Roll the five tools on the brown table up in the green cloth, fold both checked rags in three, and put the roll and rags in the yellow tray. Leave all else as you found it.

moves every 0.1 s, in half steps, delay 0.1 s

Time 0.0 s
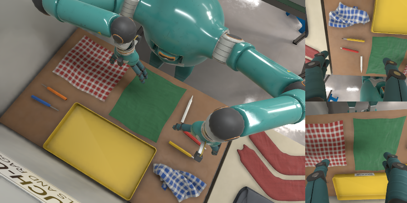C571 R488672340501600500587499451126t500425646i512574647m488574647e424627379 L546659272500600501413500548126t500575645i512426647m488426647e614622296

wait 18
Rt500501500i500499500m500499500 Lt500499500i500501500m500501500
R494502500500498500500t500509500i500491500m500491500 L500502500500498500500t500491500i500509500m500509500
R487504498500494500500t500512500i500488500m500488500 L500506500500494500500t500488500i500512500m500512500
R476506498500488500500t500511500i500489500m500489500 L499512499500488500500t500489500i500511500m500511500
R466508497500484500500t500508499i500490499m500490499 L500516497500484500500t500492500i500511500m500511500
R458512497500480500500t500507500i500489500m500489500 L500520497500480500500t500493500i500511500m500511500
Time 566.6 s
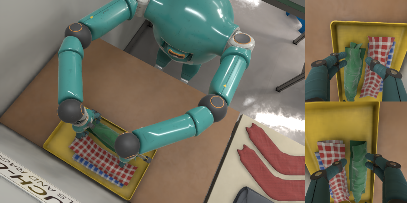C571 R449698289500600499551500586044t500469645i512530647m488530647e443652363 L491699264500600499449499414044t500531645i512470646m488470647e559648295

R504460507496500504500t500496500i500504500m500504500 L510460504497500503500t500504500i500496500m500496500
R506456509493500504500t500496500i500504500m500504500 L513458507494500503500t500504500i500496500m500496500
R507456510494500503500t500496500i500504500m500504500 L513456507494500503500t500504500i500496500m500496500
R504456510496500504500t500496500i500505500m500505500 L511456506496500504500t500504500i500495500m500495500
R507460513496500504500t500496500 L515458507496500504500t500504500
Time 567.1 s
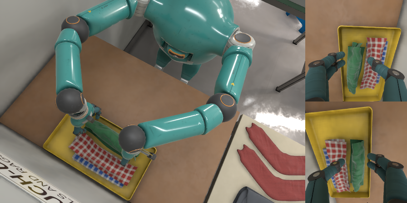C571 R451687291497600495550506586055t500463645i512535647m488535646e442647365 L494688265497600495449495414054t500537645i512465646m488465647e564642294

R514468526494500503500t500495500i500505500m500505500e483476525 L532468516494500503500t500505500i500495500m500495500
R522476543494500503500e471482539 L549478527494500503500e572478480
R528480551494500503500t500495500i500505500m500505500 L558482533494500503500t500505500i500495500m500494500e579478481
R528482551494500503500 L559482535494500503500m500496500e575482485
R526482550494500503500t500494500i500506500m500506500 L556484535496500504500t500506500i500494500m500494500e571486490
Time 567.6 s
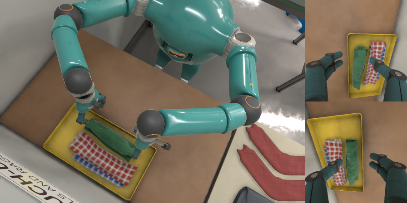C571 R456679300494599489550512586067t500457645i512541647m488541647e436642373 L505680271494599489450488414067t500543645i512459646m488458647e579636291

R526482550494500503500t500497500i500504500m500504500 L558484533496500504500t500504500i500496500m500496500
R526482550496500504500t500494500i500506500m500506500 L558482533494500503500t500506500i500494500m500494500
R526482550496500504500t500497500i500504500m500504500 L556480532494500503500t500503500m500496500
R526482550494500503500t500494500i500506500m500506500 L555482533496500501500t500506500i500494500m500494500
R526482550494500503500t500497500i500503500m500503500 L558484533496500501500t500503500i500496500m500497500
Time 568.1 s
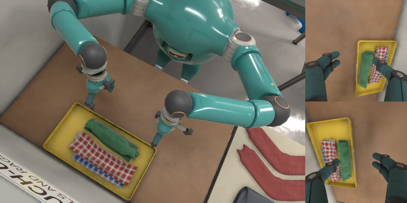C571 R463674314491598484550519585080t500451646i512548647m488548647e430639383 L520675280490598483450481415080t500549645i512452647m488452647e598632289

R525482548494500503500t500494500i500506500m500506500 L556482532494500503500t500506500i500494500m500494500
R526482550496500504500t500497500i500503500m500503500e494480528 L558482533496500504500t500503500i500497500m500497500
R526482550496500504500t500494500i500507500m500507500 L556482535496500504500t500506500i500494500m500494500
R525482546494500503500t500495500i500505500m500505500 L552484530494500503500
R515490530 L532490519
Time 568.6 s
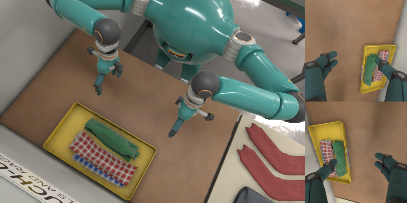C571 R470669327487597478549526583094t500444646i512555647m488555647e428635391 L536670289487597478451474417094t500556646i512445647m488445647e614630292

hold
hold
L499502499
hold
hold
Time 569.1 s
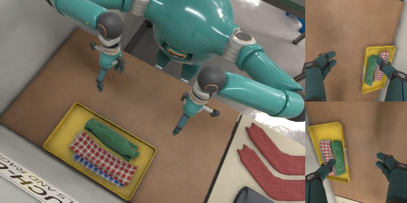C571 R471669329487597477549526583099t500441646i512557647m488557647e427634393 L538669291487597477451474417098t500558646i512443647m488443647e618630293

hold
hold
hold
hold
hold
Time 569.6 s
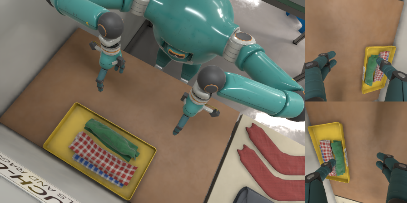C571 R471669329487597477549526583099t500441646i512557647m488557647e427634393 L538669291487597477451474417098t500558646i512443647m488443647e618630293

hold
hold
hold
hold
hold
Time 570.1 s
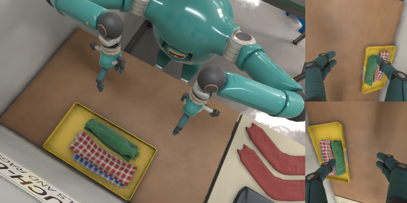C571 R471669329487597477549526583099t500441646i512557647m488557647e427634393 L538669291487597477451474417098t500558646i512443647m488443647e618630293

done
